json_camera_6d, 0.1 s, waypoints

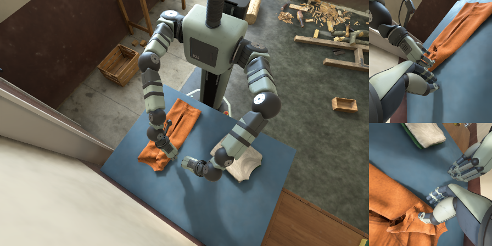R -69 138 878, -15 20 97, 69 72 -4, 35, tips 13 15 104, 18 63 105, 4 63 106, -11 64 103. L 28 193 817, 5 37 93, 90 39 -20, 4, tips 13 -31 105, 18 -48 105, 3 -48 106, -11 -48 102. Base. Camera 1748, -5 -37 -93
{"right": {"position": [-0.069, 0.138, 0.878], "rotation": [0.706, -0.664, 0.247, 0.693, 0.720, -0.045], "gripper": 0.035, "thumb": [0.013, 0.015, 0.104], "index": [0.018, 0.063, 0.105], "middle": [0.004, 0.063, 0.106], "ring": [-0.011, 0.064, 0.103]}, "left": {"position": [0.028, 0.193, 0.817], "rotation": [0.440, -0.842, 0.311, 0.897, 0.395, -0.199], "gripper": 0.004, "thumb": [0.013, -0.031, 0.105], "index": [0.018, -0.048, 0.105], "middle": [0.003, -0.048, 0.106], "ring": [-0.011, -0.048, 0.102]}, "base": [0.000, 0.000, 0.000]}

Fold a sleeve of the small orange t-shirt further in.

{"right": {"position": [-0.068, 0.145, 0.893], "rotation": [0.705, -0.664, 0.247, 0.693, 0.720, -0.044], "gripper": 0.035, "thumb": [0.013, 0.015, 0.104], "index": [0.018, 0.063, 0.105], "middle": [0.004, 0.062, 0.106], "ring": [-0.011, 0.063, 0.102]}, "left": {"position": [0.028, 0.193, 0.817], "rotation": [0.440, -0.843, 0.308, 0.896, 0.391, -0.210], "gripper": 0.004, "thumb": [0.012, -0.031, 0.104], "index": [0.017, -0.047, 0.105], "middle": [0.003, -0.048, 0.106], "ring": [-0.011, -0.048, 0.102]}, "base": [-0.001, 0.000, 0.000]}
